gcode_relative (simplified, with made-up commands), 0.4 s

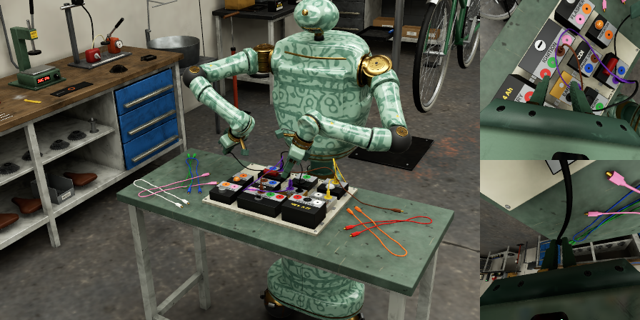R 315 -270 963, -28 -57 -77, 94 -31 -12, 10. L 435 62 1004, 10 -42 -90, -94 -34 6, 40. Base. Camera 1938 888 1877, -75 -51 -43, -54 84 -5

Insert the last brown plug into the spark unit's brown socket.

T1 G91 G1 X28.7 Y81.9 Z36.3 A15.9 B-0.8 C2.3 S0.0
T2 G91 G1 X-30.1 Y68.7 Z11.6 A14.3 B6.7 C1.5 S40.4
